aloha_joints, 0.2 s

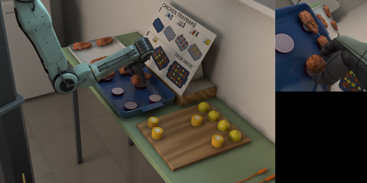R joints 26 9 99 38 -91 -95, 572 -97 909, 31 -12 -94, 36 93 0, 49, tips 20 21 149, 30 90 150, 8 89 150, -13 52 68. Torso joints 745. Base. Camera -662 -1079 1900, 64 52 -56, 64 -77 2
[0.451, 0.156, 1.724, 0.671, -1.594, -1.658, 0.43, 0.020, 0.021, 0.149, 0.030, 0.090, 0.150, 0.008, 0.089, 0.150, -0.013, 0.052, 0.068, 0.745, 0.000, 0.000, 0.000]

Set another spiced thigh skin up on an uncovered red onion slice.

[0.453, 0.150, 1.693, 0.673, -1.568, -1.688, 0.30, 0.020, 0.034, 0.147, 0.030, 0.083, 0.149, 0.007, 0.083, 0.149, -0.013, 0.052, 0.068, 0.745, 0.000, 0.000, -0.001]
